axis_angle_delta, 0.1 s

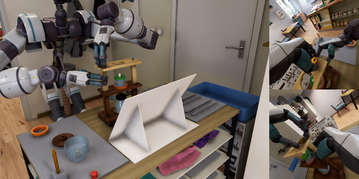R 669 -54 246, 10 96 -25, 100 -10 0, 18, tips 20 39 153, 28 77 154, 5 78 154. L 671 -46 326, -1 1 -100, -71 70 1, 35, tips 22 -30 153, 34 -86 154, 9 -84 155. Base. Camera 1549 -568 588, -72 58 -38, 64 77 -3

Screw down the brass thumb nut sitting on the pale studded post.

right position: 0.0 -0.1 -0.2; rotation: -0.63 0.72 -0.29 0.2; gripper: 0.3; thumb: 0.3 3.5 -1.4; index: 0.2 -2.7 -1.2; middle: 0.1 -0.7 -0.3
left position: -0.1 -0.1 0.0; rotation: 0.00 -0.03 1.00 24.7; gripper: 2.4; thumb: 0.0 -0.6 0.0; index: 0.0 0.3 0.0; middle: 0.0 0.5 0.0
base: 0.0 0.0 0.0
